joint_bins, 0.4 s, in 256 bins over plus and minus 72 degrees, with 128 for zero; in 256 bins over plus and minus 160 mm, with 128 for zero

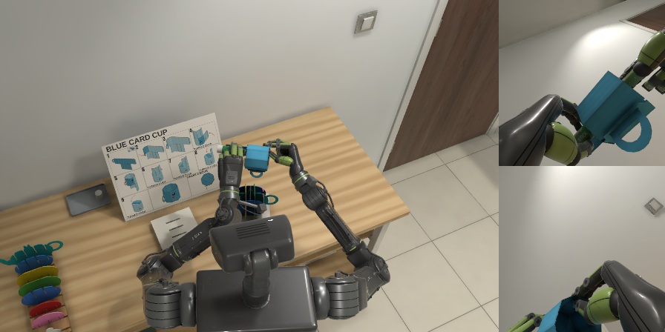R joints 34 34 -30 111 12 -17 111, 569 -82 376, 38 92 7, 85 -38 35, 0, tips 15 40 124, 24 49 125, 6 51 125, -10 43 56, -22 42 51. L joints 39 14 -51 115 -48 -58 56, 567 19 358, 96 -2 -28, -28 11 -95, 21, tips 15 -29 124, 23 -65 126, 7 -65 125, -10 -42 57, -22 -41 52. Torso joints 420. Base. Camera -498 86 1643, 62 -7 -79, -7 -100 3

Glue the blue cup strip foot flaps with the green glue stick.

128 128 128 128 128 128 128 0 128 128 128 128 128 128 128 128 128 128 128 128 128 128 128 125 129 127 131 126 127 128 15 128 128 128 128 128 128 128 128 128 128 128 128 128 128 128 128 128 128 128
